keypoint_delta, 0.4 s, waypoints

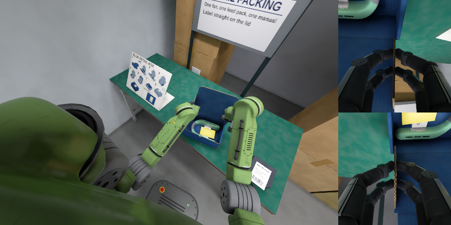R 341 585 381, 21 88 42, -89 0 45, 0, tips 19 -5 146, 18 7 146, -18 6 146, -18 -6 146. L 146 620 477, 31 69 65, -91 0 42, 0, tips 19 5 145, 18 -7 145, -18 -6 146, -18 6 145. Base. Camera 787, 0 81 58, 100 0 0

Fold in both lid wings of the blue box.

R463568426534436568534436568t500531478i500457464m500457464r500542466 L476575449520414550520414550t500469478i500543465m500543464r500458465 B500500500
